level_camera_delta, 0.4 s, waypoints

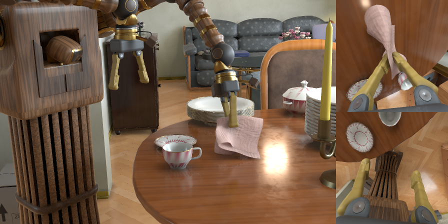R -117 215 1158, 0 100 0, -69 0 -72, 100. L 176 356 1182, 8 92 -39, 19 -40 -90, 3. Camera 450, -1 26 97, 100 4 0

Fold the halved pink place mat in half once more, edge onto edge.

R500500500500500500500 L490532542474500495499
